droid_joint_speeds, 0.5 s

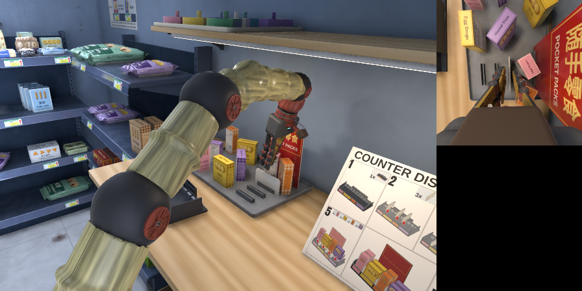R joints -11 41 5 55 16 75 -77, 779 228 112, 2 28 -96, 100 -10 -1, 17. Torso joints 38. Base. Camera 10 -331 565, 63 67 -39, 73 -68 2

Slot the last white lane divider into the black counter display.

[0.00, 0.00, 0.05, 0.06, 0.01, -0.11, -0.03, 0.87, 0.000, 0.000, 0.000, 0.000]
